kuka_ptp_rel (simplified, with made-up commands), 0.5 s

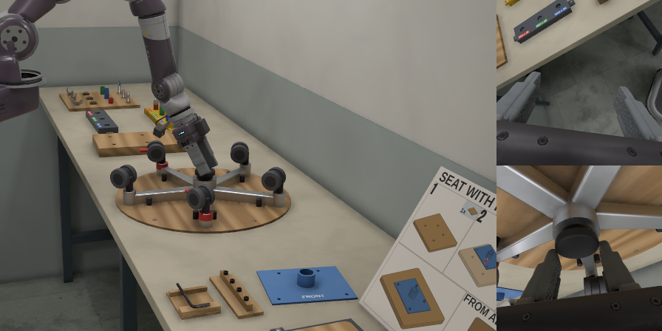R joints 50 39 37 91 52 -20 -21, 302 -572 948, 5 -49 -87, 99 12 -1, 50. L joints 32 22 33 108 83 42 -12, 437 246 1070, 46 -50 -73, -88 -22 -41, 94. Torso joints 849. Base. Camera -1292 -1335 1549, 88 36 -32, 39 -92 4

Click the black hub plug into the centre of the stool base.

R: PTP_REL {A1 -0.15, A2 1.96, A3 1.01, A4 -2.21, A5 -1.34, A6 -0.48, A7 1.59}
R: GRIP(40.3)
L: PTP_REL {A1 -0.11, A2 0.00, A3 -0.01, A4 -0.02, A5 0.06, A6 -0.06, A7 0.05}
